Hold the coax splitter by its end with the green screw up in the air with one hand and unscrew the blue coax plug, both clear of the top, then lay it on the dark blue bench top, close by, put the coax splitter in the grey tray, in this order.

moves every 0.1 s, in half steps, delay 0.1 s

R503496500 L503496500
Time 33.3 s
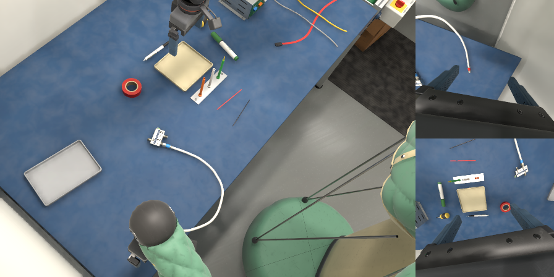C564 R518715420500600500446500416110e627670483 L503743290500600500446500416110e581734202

hold
R503498500
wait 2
L494494512507500505500
L450480569537500530500
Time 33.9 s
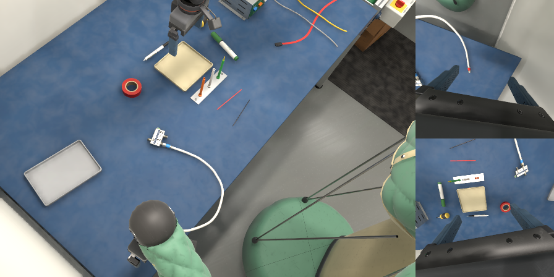C564 R518715420500600500446500416110e627670482 L503743290500600500446500416110e581734202

L409464622564500551500
L430466595551500541500
L472482538
L497494505
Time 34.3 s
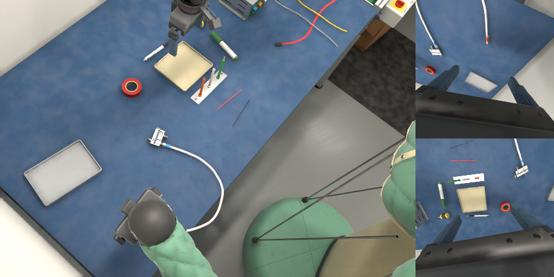C564 R518715420500600500446500416110e627670482 L489738307476592532444513418110e585742211

hold
hold
hold
L504496502
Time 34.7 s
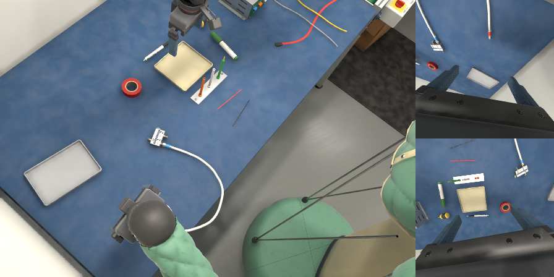C564 R518715420500600500446500416110e627670482 L488737308474591533444514419110e585742211

L507494502
hold
hold
hold
Re493484501
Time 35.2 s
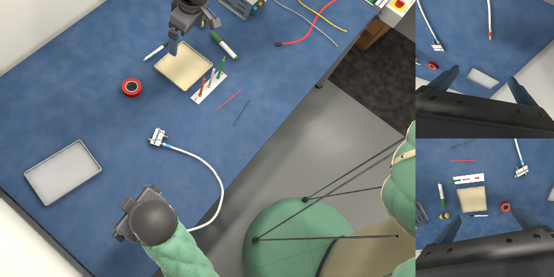C564 R518715420500600500446500416110e627670482 L489737308474591533444514419110e585742211

Re488456507
Re489442512
Re486440508
Re488442507
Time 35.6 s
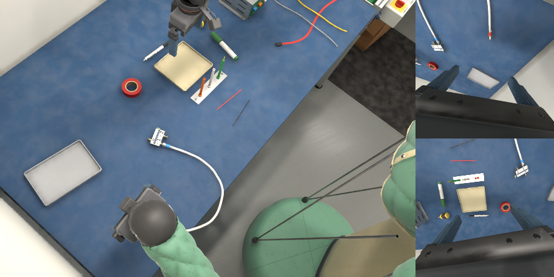C564 R517715420500600500446500416110e627662485 L489737308474591533444514419110e586742211

Re487438506
Re483440501
Re483442498
Re481438495
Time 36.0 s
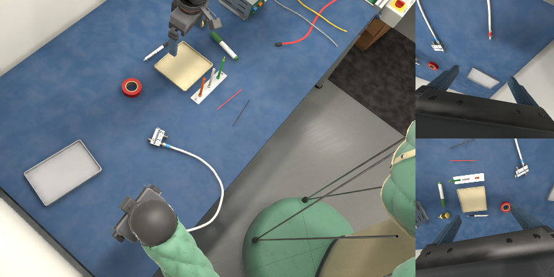C564 R518715420500600500446500416110e625648487 L489737308474591533444514419110e585742211

Re482442494
Re484446493
Re485466491 Le494506512
hold
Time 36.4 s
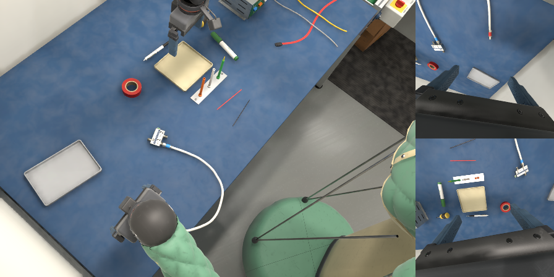C564 R518715420500600500446500416110e623634487 L489737308474591533444514419110e586742211

hold
hold
hold
hold
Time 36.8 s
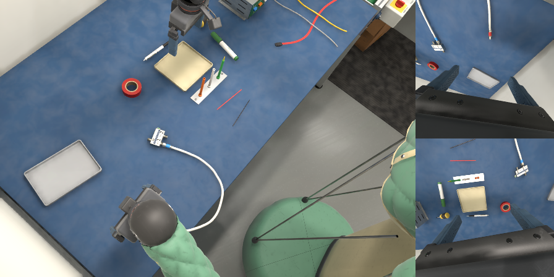C564 R518715421500600500446500416110e622632486 L489737308474591533444514419110e586743212

R501498489491516502488 L502496506500498500483
R496504475481534505476 L502494512499496498467
R492518465473548504500e506550501 L501494517497494500500
R490532459466556502477e503560497 L502494522497494500460
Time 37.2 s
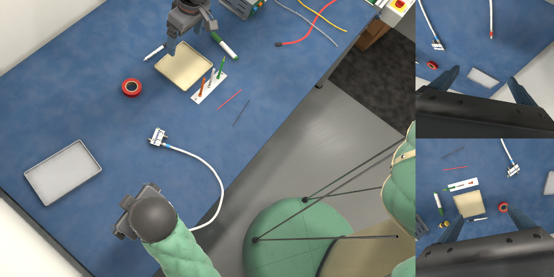C564 R516716417497600491432492427088e623635487 L488737310474591532445514417097e585743213

R488546453463560499500e503572495 L504494525497492497474
R488558450462560494488e502582490 L506494526497492497475
R486572444460560491500e503594485 L509494527500490497500
R486584444460558489500e504602479 L511492527500488497487
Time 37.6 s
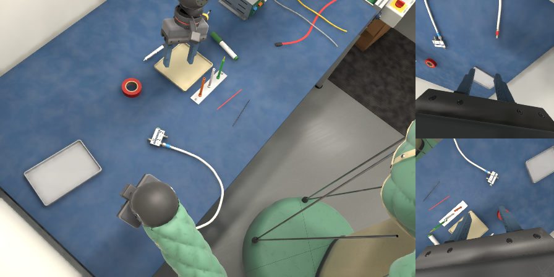C564 R513728406491594467407480468062e626648487 L489736315474592529451513414043e582744219

R486596442457556485500e499610470 L514492530503488497500
R485604443457552481500e501614463 L515492531503488497500
R485608443458548480500e499616454 L517492530505488496500
R486606444464542480497 L518490529506488498500
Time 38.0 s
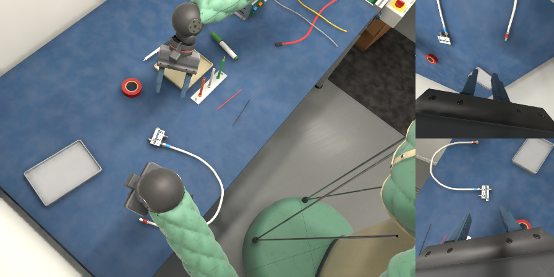C564 R509750394484581444401490514062e627670482 L491735322473592529459516410030e582747226

R490584456480524491500 L521492526506490498500
R495560471493508498500 L522492524506490498500
R500532484 L519492521506490498500
R502510496 L515494519506492498500
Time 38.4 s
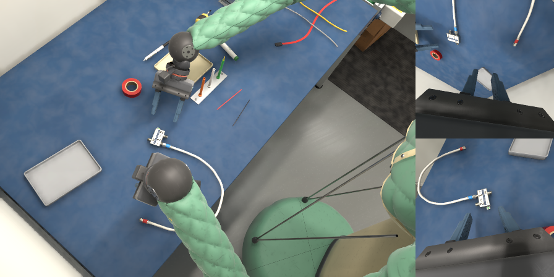C564 R507767385481574436404501529059e626687474 L495734327473591530467521408030e584750232

L510496512
hold
hold
hold
hold
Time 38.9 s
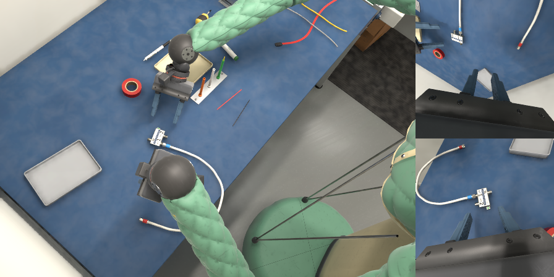C564 R507767385481574436404500529059e626688473 L496734329473591532470523407030e585752235

hold
R506494501
R506492501
R504494502
hold
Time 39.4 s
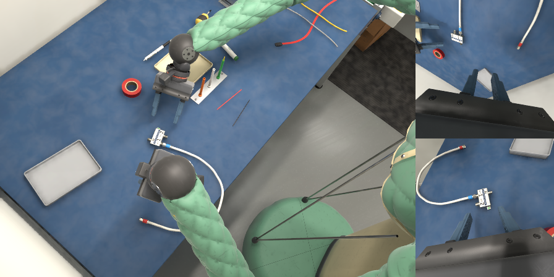C564 R507767385480574436404500529059e626688473 L496734329473591532470523408030e585752235

hold
R499508493
R496520485
R495528478
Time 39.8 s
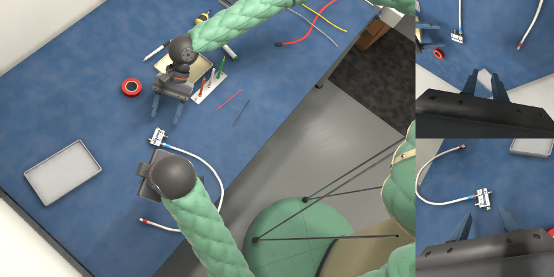C564 R507769384481574436404500529059e626688473 L496734329473591532470523407030e585752235

R494528477e477520472
R496524480e480516475 L504496499
R499514483
R501506492 L503496500
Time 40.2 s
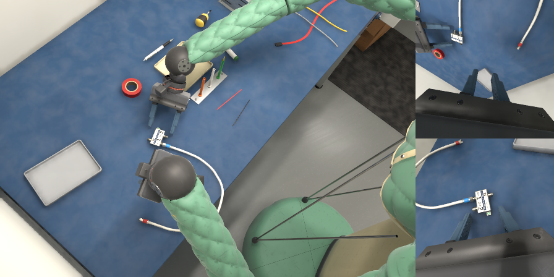C564 R505775380481574436404500529059e623692469 L496734329473591532470523408030e585752235

hold
hold
R503496500500498500460
R503496500500498500460
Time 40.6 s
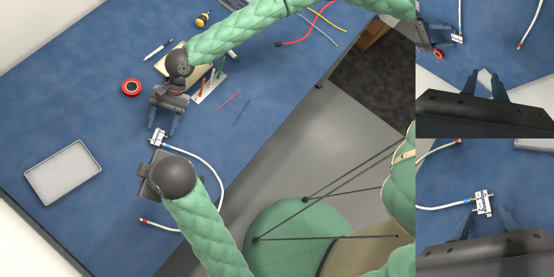C564 R505776379481574436404500529059e623692468 L496734329473591532470523407030e585752235

R503498500501500502460
R503498500501500502464
R503498500500500500500
hold
